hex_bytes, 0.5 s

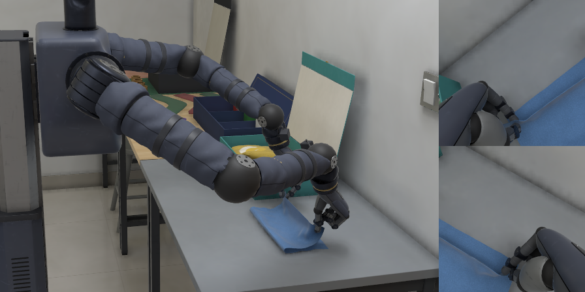R 260 702 1532, -37 91 16, 89 31 33, 0, tips 8 47 122, 20 45 124, 6 45 63, -10 43 56, -22 42 51. L 198 701 1740, -28 94 -17, -94 -31 -16, 0, tips 15 -41 122, 17 -54 124, 7 -45 63, -10 -43 56, -22 -42 51. Base. Camera 1556, 1 31 95, 100 -2 0

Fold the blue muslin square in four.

7B092B8FA87880D818FFF8008008008008008008008008008008008008008008007D76E590B79E8037F8FFF800800800800800800800800800800800800800800800800800800
